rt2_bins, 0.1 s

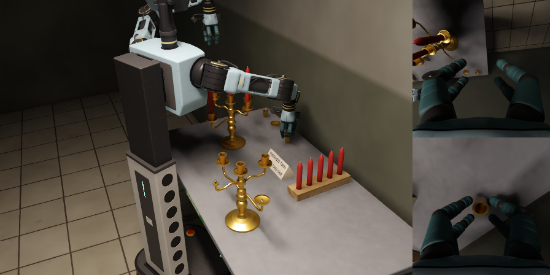R 545 -198 808, 0 0 -100, 92 40 0, 27, tips 19 -22 131, 19 21 131, -19 22 131, -19 -21 131. L 463 220 1210, 0 0 -100, 47 88 0, 50, tips 19 33 131, 19 -33 131, -19 -33 131, -19 33 131. Base. Camera -878 -1305 1828, 55 67 -50, 74 -67 -7

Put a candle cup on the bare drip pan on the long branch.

0 128 128 127 128 128 128 193 128 128 128 128 128 128 128 128 128 128 128 128 128 128 128 128 128 128 140 128 128 128 128 128 128 128 128 128 128 128 128 128 128 128
